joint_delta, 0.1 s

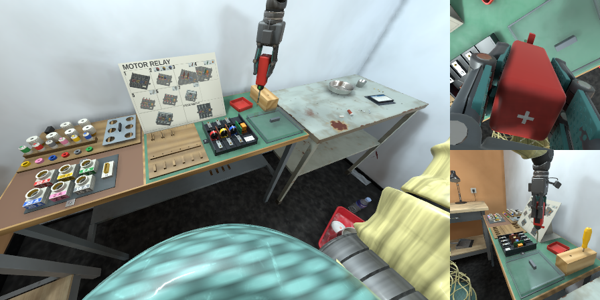R joints 154 36 30 96 -43 -78 67, 719 -310 254, -1 1 -100, -63 -78 -1, 42. Torso joints 435. Camera 127 -19 482, 66 -15 -74, -22 -98 0

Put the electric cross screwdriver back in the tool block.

R488492484458505496555490
